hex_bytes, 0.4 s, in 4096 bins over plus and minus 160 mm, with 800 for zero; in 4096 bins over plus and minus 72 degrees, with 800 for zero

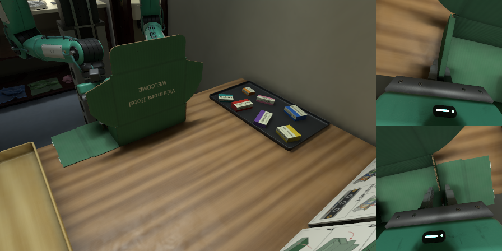R -243 457 625, 22 92 -33, -82 -1 -57, 30. L -44 496 774, 23 92 -31, -79 -1 -61, 9. Base. Camera 1279, 2 61 80, 100 -4 0

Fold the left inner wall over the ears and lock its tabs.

699AAE55898F82189AFF27FF7FC800800800800FE4800800800
